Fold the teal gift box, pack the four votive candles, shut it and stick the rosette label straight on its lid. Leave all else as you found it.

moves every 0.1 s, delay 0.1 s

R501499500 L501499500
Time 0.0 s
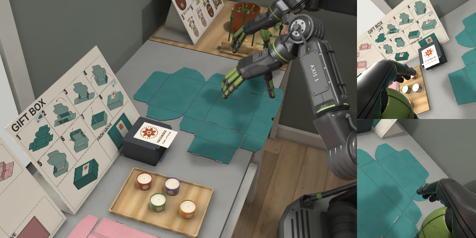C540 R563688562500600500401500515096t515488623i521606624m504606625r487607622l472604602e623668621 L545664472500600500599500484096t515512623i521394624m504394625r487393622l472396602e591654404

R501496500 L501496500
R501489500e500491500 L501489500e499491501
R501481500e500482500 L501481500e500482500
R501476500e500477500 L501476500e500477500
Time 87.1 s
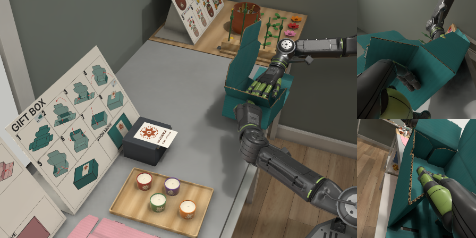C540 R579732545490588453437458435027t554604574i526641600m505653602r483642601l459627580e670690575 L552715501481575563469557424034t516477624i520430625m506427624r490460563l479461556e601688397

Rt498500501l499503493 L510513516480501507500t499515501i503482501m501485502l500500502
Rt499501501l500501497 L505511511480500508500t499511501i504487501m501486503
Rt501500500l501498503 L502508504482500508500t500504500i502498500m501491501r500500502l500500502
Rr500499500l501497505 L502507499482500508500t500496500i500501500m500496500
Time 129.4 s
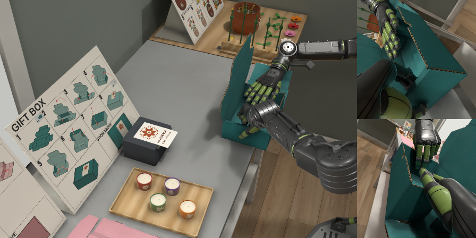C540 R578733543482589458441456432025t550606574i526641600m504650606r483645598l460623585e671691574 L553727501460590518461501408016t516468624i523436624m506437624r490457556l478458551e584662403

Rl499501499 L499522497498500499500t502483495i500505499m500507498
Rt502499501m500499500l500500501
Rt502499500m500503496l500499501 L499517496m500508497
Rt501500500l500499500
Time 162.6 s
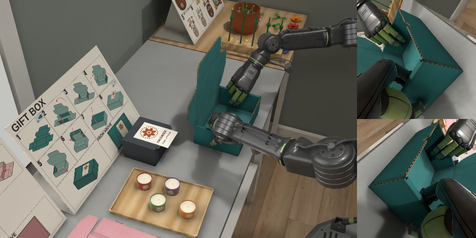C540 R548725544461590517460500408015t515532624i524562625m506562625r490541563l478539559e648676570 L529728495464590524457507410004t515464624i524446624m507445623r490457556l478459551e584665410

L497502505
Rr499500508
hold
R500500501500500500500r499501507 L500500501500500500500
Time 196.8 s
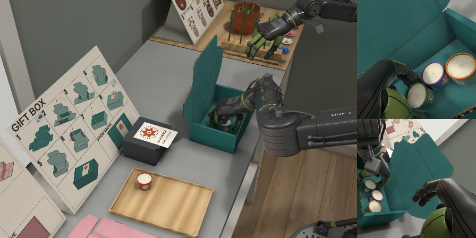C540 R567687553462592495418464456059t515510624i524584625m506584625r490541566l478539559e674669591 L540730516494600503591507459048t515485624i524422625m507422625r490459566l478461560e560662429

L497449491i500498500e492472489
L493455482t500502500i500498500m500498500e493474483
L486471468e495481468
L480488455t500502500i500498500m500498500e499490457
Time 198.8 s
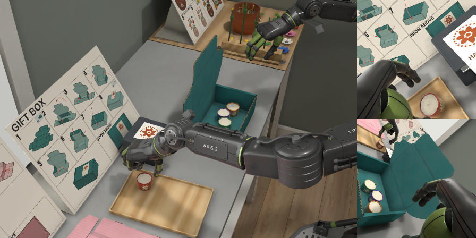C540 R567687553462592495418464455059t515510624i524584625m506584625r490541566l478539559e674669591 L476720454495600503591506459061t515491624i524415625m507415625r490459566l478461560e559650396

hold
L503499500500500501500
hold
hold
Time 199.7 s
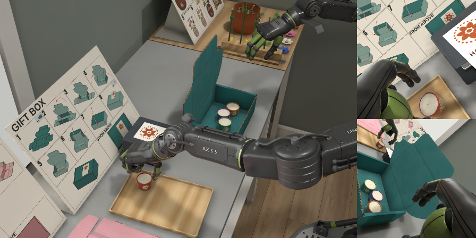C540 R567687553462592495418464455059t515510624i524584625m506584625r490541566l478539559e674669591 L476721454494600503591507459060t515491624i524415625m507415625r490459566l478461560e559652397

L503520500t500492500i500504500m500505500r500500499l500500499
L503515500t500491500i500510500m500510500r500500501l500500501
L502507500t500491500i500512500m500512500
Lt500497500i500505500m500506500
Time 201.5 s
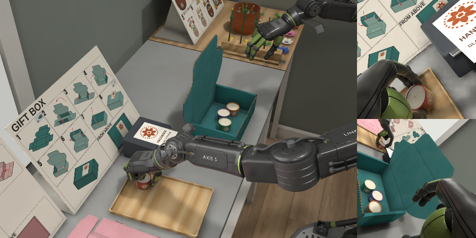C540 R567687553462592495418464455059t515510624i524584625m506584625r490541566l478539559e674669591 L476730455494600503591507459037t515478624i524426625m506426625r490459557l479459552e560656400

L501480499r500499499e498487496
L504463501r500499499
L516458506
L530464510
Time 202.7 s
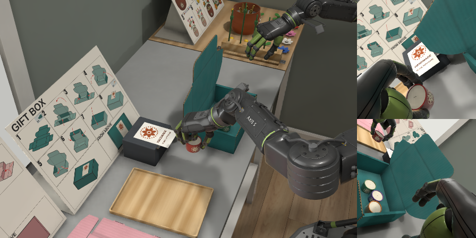C540 R567686553462592495418464455059t515510624i524584625m506584625r490541566l478539559e674669591 L514706472493600503591508459037t515478624i524426625m506426625r490457556l478458551e562644386

L525499550t502478494e487505543
L521499551e489506547
L519502550e492507549
L517507547500500500500e495507548
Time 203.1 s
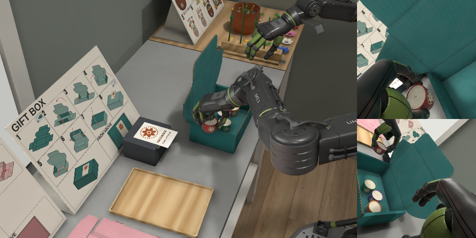C540 R567687553462592495418464456059t515510624i524584625m506584625r490541566l478539559e674669591 L526706493494600503591507459037t515478624i524426625m506426625r490457556l478458551e557646404

L513521533
L507534518
L503542506
L501541500
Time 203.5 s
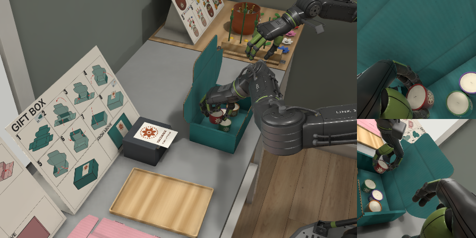C540 R567687553462592495418464456059t515510624i524584625m506584625r490541566l478539559e674669591 L531715508494600502591507459037t515478624i524426625m506426625r490457556l478458551e556652420

L501532498e504515506
L501520498t501484496i498509498m500508498
L501509499t500494499i499503499m500503499
Lt500501500i500499500m500499500
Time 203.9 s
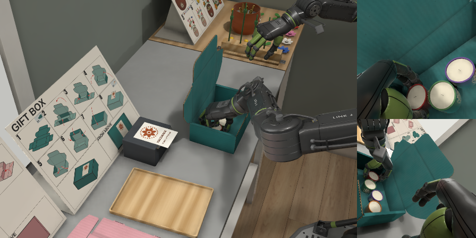C540 R567687553462592495418464455059t515510624i524584625m506584625r490541566l478539559e674669591 L532730509494600503591507459037t515478624i524426625m506426625r490457556l478458551e558660422

L501501498500500500500t500503500i501497500m500497500
L500501498t500504500i501496500m500496500
hold
Lm500499500
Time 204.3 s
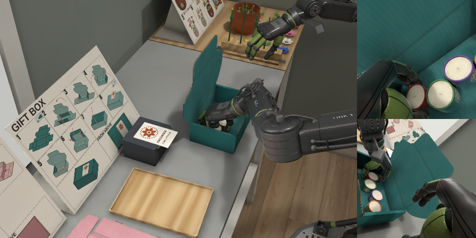C540 R567687553462592495418464456059t515510624i524584625m506584625r490541566l478539559e674669591 L532731509494600503591507459044t515481624i524423625m506423625r490457556l478458551e558660422

Lm500501500
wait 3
L500499498
L500499497
L500499497
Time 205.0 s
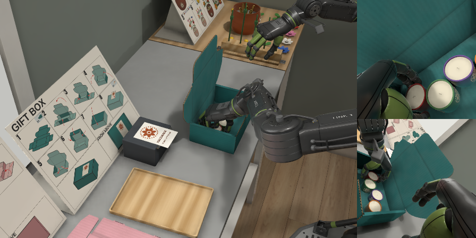C540 R567687553462592495418464456059t515510624i524584625m506584625r490541566l478539559e674669591 L532731509494600503591507459047t515483624i525421625m506422625r490457556l478458551e558660422

hold
hold
L500479499t500503500m500499500r500501502l500501502
L500459499t500504500i499498500m500497500r500503503l500503504
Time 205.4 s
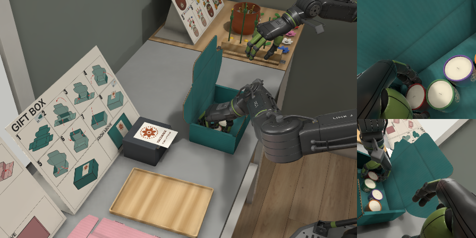C540 R567687553462592495418464456059t515510624i524584625m506584625r490541566l478539559e674669591 L531731508494600503591507459047t515483624i525421625m506422625r490457556l478458551e558660422

L502451498501502501500r500502506l500502506
L507455497502504502500t500504500i499496500m500496500r500501504l500501503e495475490
L512467496503508503500r500500503l501500502e497482485
L517481495505512505500t500505500i500496500m500496500r500500502l501500502
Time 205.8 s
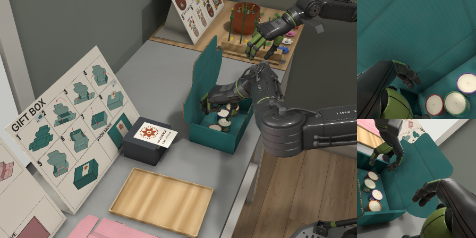C540 R567687553462592495418464456059t515510624i524584625m506584625r490541566l478539559e674669591 L533710508491599505589510456055t515488624i524418625m506418625r490460562l478461556e556651418

L519491493506514506500t500503500r500500502
L520496493506515506500t500504500i500496500m500495500r500500502l500500502
L519498493506515506500r500500502
L519498493507515506500t500505500i500496500m500496500r500500502
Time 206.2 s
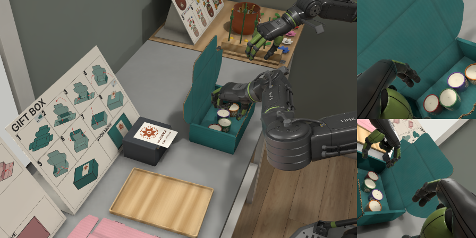C540 R567687553462592495418464456059t515510624i524584625m506584625r490541566l478539559e674669591 L541707506485597516576522439064t515492624i524414625m506414625r490460564l479461559e557650408

L519498493507514506500i500497500
L520498493506514506500t500505500i500496500m500496500e506503478
L520499493506514506500i500497500e507503479
L519498494507515507500t500504500i500496500m500496500
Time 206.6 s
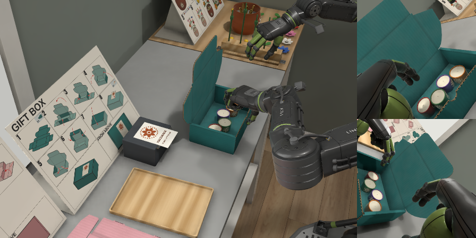C540 R567687553462592495418464456059t515510624i524584625m506584625r490541566l478539559e674669591 L549706503480594529559535427073t515497624i524409625m506409625r490460566l478461559e559653397

L519498494507515506500i500497500
L517498494506513505500
L511499495504508504500
hold
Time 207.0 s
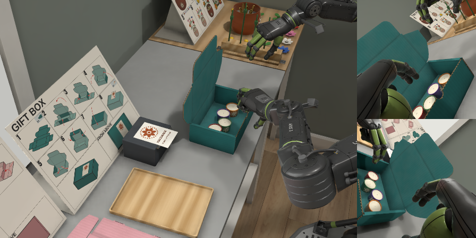C540 R567687553462592495418464456059t515510624i524584625m506584625r490541566l478539559e674669591 L555705502479589541541546421079t515501624i524406625m506406625r490460566l478461559e563655388

L501499500
hold
hold
hold
hold
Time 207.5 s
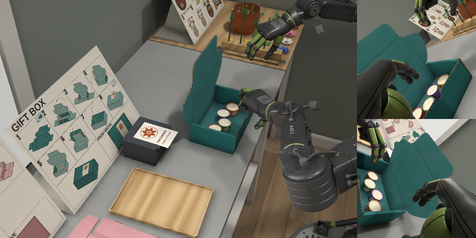C540 R567687553462592495418464456059t515510624i524584625m506584625r490541566l478539559e674669591 L556705501479588543539547421080t515501624i524406625m506406625r490460566l478461559e564656387

L501499500
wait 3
Lt505497501i500497500m500499500
Lt533479500i501488497m500491500r500501504l500500502
Lt554452487i502468486m500474499r498491534l500501514
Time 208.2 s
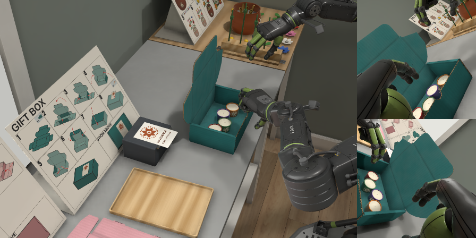C540 R567687553462592495418464456059t515510624i524584625m506584625r490541566l478539559e674669591 L556705502479588543539547421079t516500624i524405625m506406625r490460566l478461559e564656387

Lt550429468i502458476m499455487r493450554l493478540
Lt515422454i501470481m498458482r493406531l482435536
L501499499t485441463i501487489m498474484r494407494l481420508
Li501495494m499488490l486445488
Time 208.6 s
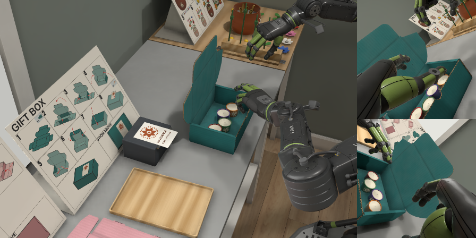C540 R567687553462592495418464456059t515510624i524584625m506584625r490541566l478539559e674669591 L556705502479588543539547421051t578428594i526363604m505361614r484410622l472437602e564656387

Lt490491494i501495494m500493493r500482486l497477484
Lt494497499m500495495r500495495l501492493
Rt505502501i500504500m500501500 Lt497499500i500498498l501496496
Rt529516499i501516498m500512502r500499507l501500502
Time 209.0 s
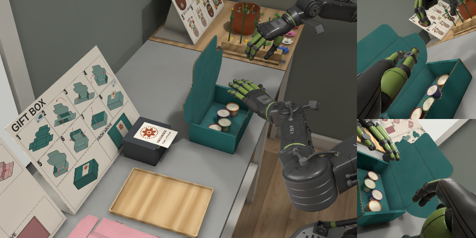C540 R567687553462592495418464456059t515510624i524584625m506584625r490541566l478539559e674669591 L556705502479588543539547421030t558398575i527357597m504348603r482356598l460379587e564656387

Rt550541487i502540488m499536498r498507532l500499514
Rt548562469i502548477m499549490r494547553l493522540 Lt500499499
Rt519570456i501537476m498546482r490591532l482565536
Rt489556462m499527484r494588501l482577511
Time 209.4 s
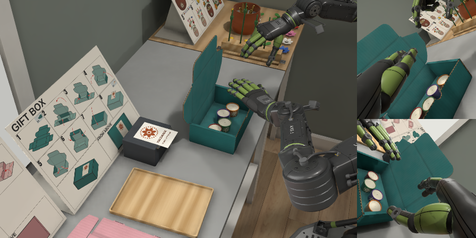C540 R567687553462592495418464456059t566548612i526624614m506620624r488550603l479540579e674669591 L556705502479588543539547421030t555397575i527356597m504347602r482355597l460377585e564656387

Rt484531478i501508492r500551482l487558485
Rt490512491m499509491l497521487 Lt501500500
Rt495504498r501509491l500507494
R498491491498502501500m500505495r500507493l500504496 L501509502t499500500
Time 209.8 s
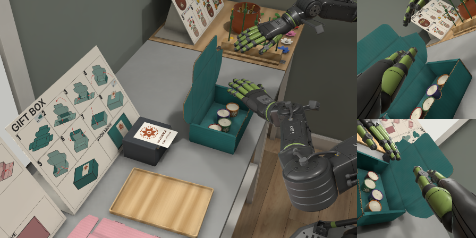C540 R567687553462592495418464456029t559602574i527643597m505649607r483638605l460619589e674669591 L556705502479588543539547421030t556396574i527356597m504347602r482355597l460377585e564656387

R493478476494506503500t497500501 L502527508t497499500
R487470466492508504500t499500500 L502540511t496499500e502527517
R483470465492509504500 L502543512500500500500t499500500
R476475469493507503500 L502540511
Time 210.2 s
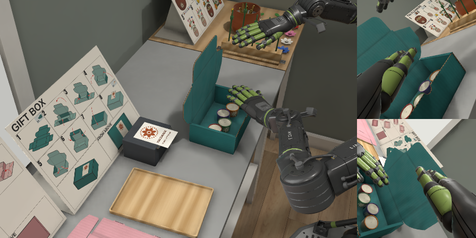C540 R564679545459591491417458464030t555604575i527644597m505654602r483644598l460623585e668671589 L557716505479588542539547421029t554395574i527356597m504347602r482355597l460377585e565663391

R467483476495505502500 L502536509
R461492484497503501500 L501530505500500500500t501500500
R458498490 L502523501
R458502494 L501517500
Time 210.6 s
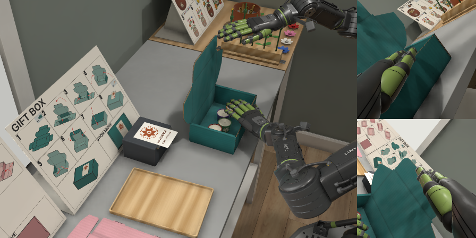C540 R550672534456589487415454475030t556604574i527644597m505654602r483644598l460623585e650674582 L557732509480588542539547421030t555396574i527356597m504347602r482355597l460377585e568675396

R458503495 L501516500
R467502496 L502517498499500500500
R484501499 Li500502503e501504503
R496501502 L502516498
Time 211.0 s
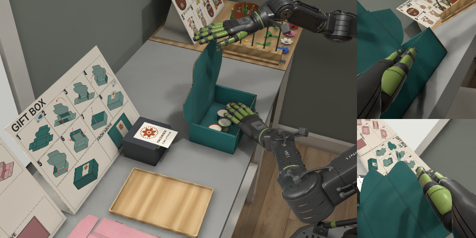C540 R532672531456589486415454475030t556604574i527644597m505654602r483644598l460623585e636673574 L557736509478587543538549421031t555396574i526354594m504347602r482355597l460377585e570679397

Li501504505
hold
Li501506507
Li501506507
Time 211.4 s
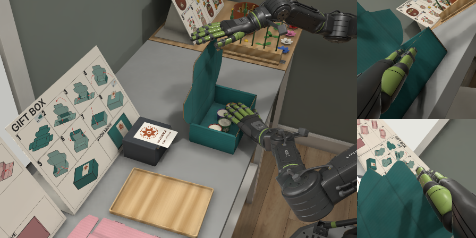C540 R531673531455588486415453475030t556604574i527644597m505654602r483644598l460623585e636673574 L557736509477587543537549421031t555396574i526354593m504347602r482355597l460377585e569678397

R499501502
R498501502 Li501505506
Li501505506
hold
Li501506507
R501501500
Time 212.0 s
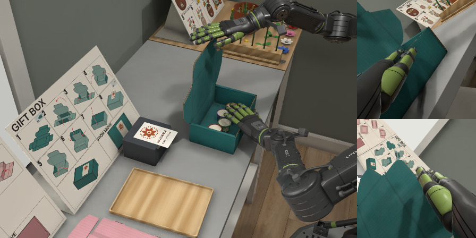C540 R531673532455588486415453475030t556604574i527644597m505654602r483644598l460623585e636673574 L557736509477587543537549421030t555396574i527356595m504347602r482355597l460377585e569678397

R504507498
R508514496 Li500506507
R512515494
R515512494 Li500506508
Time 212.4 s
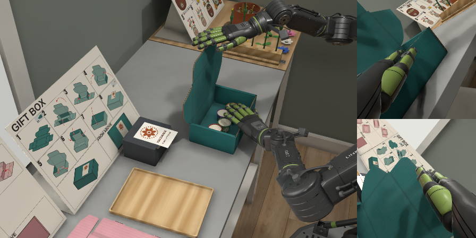C540 R533677530455588487415453475030t556604574i527644597m505654602r483644598l460623585e637675574 L557736510477587544537549421030t555396574i527356596m504347602r482355597l460377585e570678397

R518508493i500500499
R519508492500500500500i500498502 Li501507508
R519509492 Li501509510
R518510493i500498503
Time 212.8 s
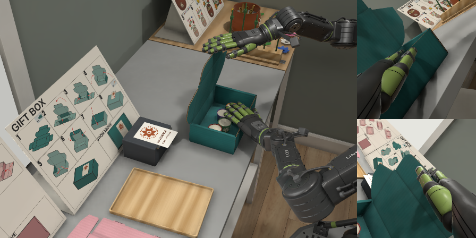C540 R541680527453587486416451475031t556604574i527647593m505654602r483644598l460623585e643680575 L557735510478587544538550422030t555396574i526355595m504347602r482355597l460377585e570679397

R517514493i500497504
R515518494i500496505
R511523496i499493508 Li502507507
R507528497i499492510m500498502
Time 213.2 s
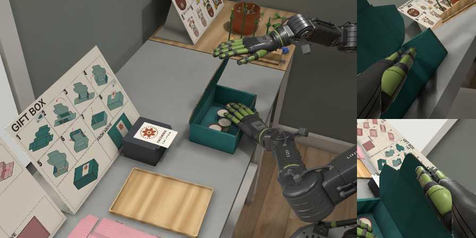C540 R549683524451586486417449475033t556604574i527648590m505655600r483645597l460623584e649684575 L557736510478587544538549422029t555396574i526357597m504347602r482355597l460377585e570679397

R504533499i499491511m499498503
R500537501i499491511m499498503
R495532503i499491511m499498502 Li501505506
R495526503m500499500
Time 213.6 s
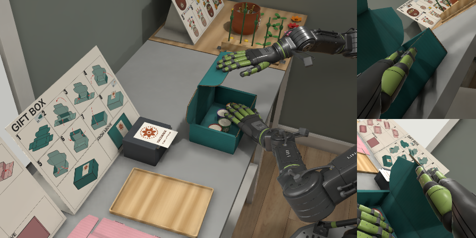C540 R550694523452587486417450475030t556604574i527644595m504654602r483645597l460623585e654689574 L557736510478587544538549422029t555396574i527358598m504347602r482355597l460377585e570679397

R496518503m500500499 Li501505506
R498508502i499496504m501498502
R500493501i499499501m501498502r499498503
R502480500m500498503 Li500507508
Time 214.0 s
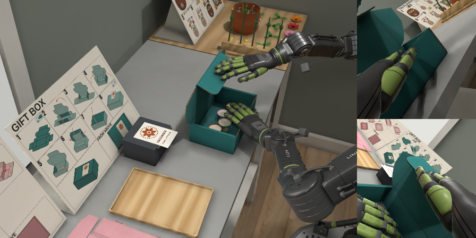C540 R550697523452587487417451475028t556604574i526639602m504655600r483647594l460624584e655690573 L557736510478587544538549422030t555396574i527356596m504347602r482355597l460377585e570679397

R504472499i500500499r500497503
R507468497i500500499r500499501e491485508
R510467496i500499500
R510469496i500502498
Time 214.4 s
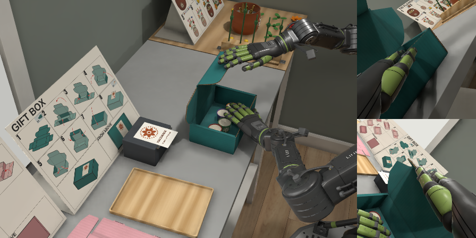C540 R553685522454588487416452475027t556604574i526640600m504653602r482644598l460623585e652686575 L557736510478587544538549422030t555396574i527356596m504347602r482355597l460377585e570679397

R506481498i500503497
R502493499 Li500508509
Ri501502498
hold
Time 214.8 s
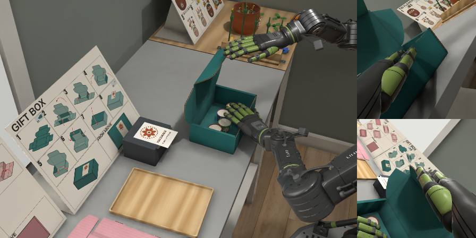C540 R555679521455588487415453475029t556604574i526642598m504653602r482645598l460623585e650682577 L557736510478587544538549422030t555396574i526356596m504347602r482355597l460377585e570679397

Ri500501499
hold
Li501508508
R498500500
Li501508508
hold
R500500501 Li501505506
hold
R496504498
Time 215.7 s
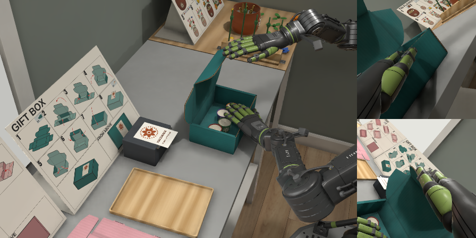C540 R555679520455588487416453475029t556604574i526643597m504653602r482645598l460623585e650682576 L557736510478587544538549422029t555396574i527358598m504347602r482355597l460377585e570678397

R490510492
R491515488
R498516488
R507515490
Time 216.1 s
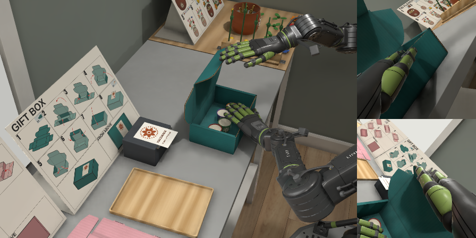C540 R552682517455588487415453475029t556604574i526643597m504653602r482645598l460623585e648685574 L557736510478587544538549422030t555396574i527356596m504347602r482355597l460377585e570679397

R514513492500500499500
R517512493501500498500
R517511494501500497500m501499501
R517510494501500495500
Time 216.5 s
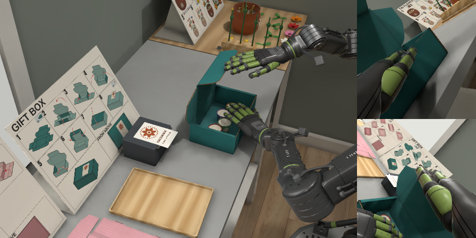C540 R557688514455589487415454475030t556604574i526643597m504654601r482645598l460623585e652689572 L557736510478587544538549422030t555396574i527356596m504347602r482355597l460377585e570679397

R516511495502500492500m501499501
R512510498503500489500r501500500 Li501508508
R507508500504500488500r501499501
R502506502504500487500
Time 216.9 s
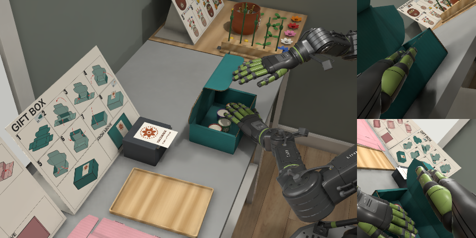C540 R565693511465593490411464474030t556604574i526643597m505654602r482646596l460623585e652689572 L557736510478587544538549422029t555396574i527357597m504347602r482355597l460377585e570678397

R497504504503500487500
R493502506503500487500r501497503
R491501507504501487500m499499501 Li500505506
R487502508504501487500r501497504
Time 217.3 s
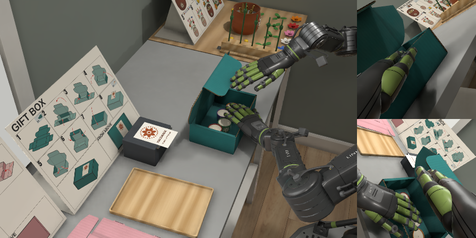C540 R565695513482598495406482472030t556604574i526643597m506653602r483646595l460623585e644685571 L557736510478587544538549422028t555396574i527359598m504347602r482355597l460377585e570678397

R484503509503500488500m498499501r500497504 Li500505506
R486503508502500491500
R493502504m498499501
R498502502500501498500m500501500r499496504
